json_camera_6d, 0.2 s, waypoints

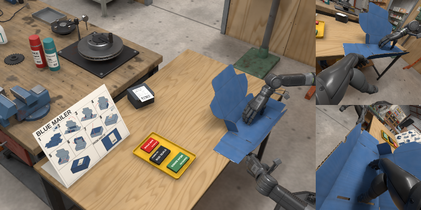R 527 71 1813, -3 74 67, -76 41 -50, 96, tips 15 -11 122, 21 106 124, 4 106 125, -13 107 121, -28 105 102. L 493 270 1566, 60 5 80, 68 50 -54, 80, tips 15 1 125, 21 -94 125, 4 -95 125, -13 -95 122, -27 -92 108. Base. Camera 2093, 0 -74 -68
{"right": {"position": [0.527, 0.071, 1.813], "rotation": [0.647, 0.527, -0.551, -0.762, 0.415, -0.498], "gripper": 0.096, "thumb": [0.015, -0.011, 0.122], "index": [0.021, 0.106, 0.124], "middle": [0.004, 0.106, 0.125], "ring": [-0.013, 0.107, 0.121], "little": [-0.028, 0.105, 0.102]}, "left": {"position": [0.493, 0.270, 1.566], "rotation": [0.425, -0.865, -0.267, 0.678, 0.500, -0.539], "gripper": 0.080, "thumb": [0.015, 0.001, 0.125], "index": [0.021, -0.094, 0.125], "middle": [0.004, -0.095, 0.125], "ring": [-0.013, -0.095, 0.122], "little": [-0.027, -0.092, 0.108]}, "base": [0.000, 0.000, 0.000]}

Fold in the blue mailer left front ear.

{"right": {"position": [0.530, 0.080, 1.821], "rotation": [0.649, 0.517, -0.558, -0.760, 0.438, -0.480], "gripper": 0.087, "thumb": [0.014, -0.008, 0.123], "index": [0.021, 0.106, 0.124], "middle": [0.004, 0.103, 0.127], "ring": [-0.013, 0.108, 0.122], "little": [-0.028, 0.105, 0.102]}, "left": {"position": [0.508, 0.258, 1.579], "rotation": [0.424, -0.865, -0.269, 0.677, 0.500, -0.539], "gripper": 0.081, "thumb": [0.015, 0.001, 0.124], "index": [0.021, -0.094, 0.125], "middle": [0.004, -0.095, 0.125], "ring": [-0.013, -0.094, 0.122], "little": [-0.028, -0.096, 0.107]}, "base": [0.000, 0.000, 0.000]}
